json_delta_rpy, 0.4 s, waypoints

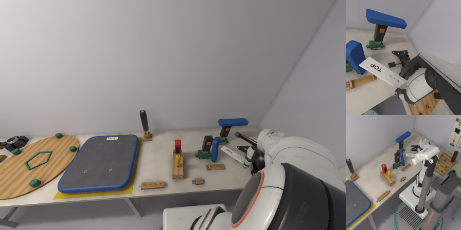R 346 -296 956, -9 10 -99, 61 -78 -13, 39, tips 22 35 177, 34 95 178, 9 94 178, -14 61 79, -31 59 72. Base. Camera 26 150 1566, 79 -5 -62, -7 -100 0

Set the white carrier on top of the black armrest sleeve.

{"arm": {"position": {"x": 11.3, "y": 13.5, "z": 24.9}, "rotation": {"roll": -0.6, "pitch": 0.5, "yaw": -23.2}, "grip": 0.17, "thumb": {"thumb_x": 1.5, "thumb_y": 18.5, "thumb_z": -4.2}, "index": {"index_x": -0.9, "index_y": -8.0, "index_z": -1.8}, "middle": {"middle_x": -0.5, "middle_y": -9.8, "middle_z": -3.0}, "ring": {"ring_x": -0.2, "ring_y": 0.4, "ring_z": -0.3}, "little": {"little_x": 0.6, "little_y": -0.5, "little_z": 0.7}}, "base": {"forward": -0.2, "left": 0.1, "turn_left": 0.0}}
